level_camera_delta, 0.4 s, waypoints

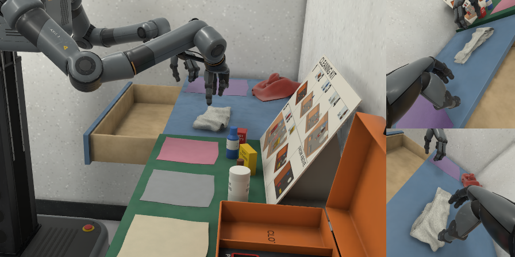R 78 432 1422, 1 100 6, 32 -6 95, 72, tips 17 2 124, 28 91 124, 6 91 125, -13 41 67. L -18 457 1724, 15 99 -9, -83 17 53, 45, tips 17 -16 124, 26 -78 124, 6 -78 124, -13 -41 67. Base. Camera 1336, 1 36 93, 100 -3 0

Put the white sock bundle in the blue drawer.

R513570547490482502500t500500500i500500500r500500499 L500500501500500500501t500500500i500499500m500500500r500500500 B500500500
